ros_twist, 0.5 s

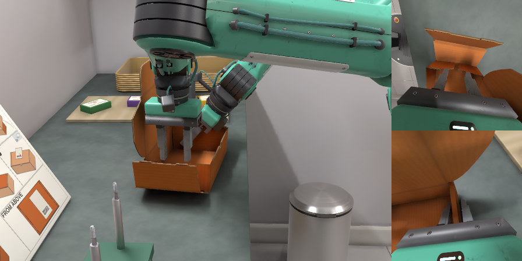R 609 -97 29, 64 6 -77, 9 -100 0, 22. L 557 118 87, 0 1 -100, 100 9 0, 42. Base. Camera 195 1019 518, 31 -88 -36, -95 -32 -3

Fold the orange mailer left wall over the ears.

right_twist: {linear: {x: 0.002, y: -0.014, z: 0.003}, angular: {x: -0.32, y: -0.03, z: 0.00}}
right_gripper: {position: 0.036}
left_twist: {linear: {x: 0.011, y: 0.096, z: 0.109}, angular: {x: 0.29, y: -0.54, z: -0.98}}
left_gripper: {position: 0.042}
cmd_vel: {linear: {x: 0.000, y: 0.000}, angular: {z: 0.000}}
